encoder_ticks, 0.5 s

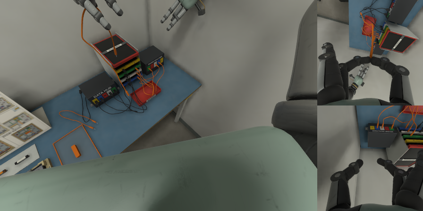R joints 120 28 -125 60 -53 34 5, 773 -234 358, 38 29 -88, -62 78 -1, 33, tips 0 -26 145, 23 102 129, 0 25 147, -23 98 133. L joints 151 28 -112 97 -73 47 26, 505 94 525, 20 -22 -96, 74 67 0, 0, tips 0 10 129, 23 -89 140, 0 -6 132, -23 -88 141. Torso joints 791. Base. Camera 120 -13 659, 47 -9 -88, -19 -98 0
3416,2363,629,2727,1444,2435,2105,33,0,-26,145,23,102,129,0,25,147,-23,98,133,3767,2364,769,3154,1217,2586,2339,0,0,10,129,23,-89,140,0,-6,132,-23,-88,141,791,0,0,2048

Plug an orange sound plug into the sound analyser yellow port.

3417,2364,629,2728,1444,2435,2105,34,0,-26,145,23,103,129,0,25,147,-23,102,129,3714,2177,825,3025,1257,2582,2440,0,0,5,126,23,-89,140,0,4,126,-23,-90,139,791,0,0,2048
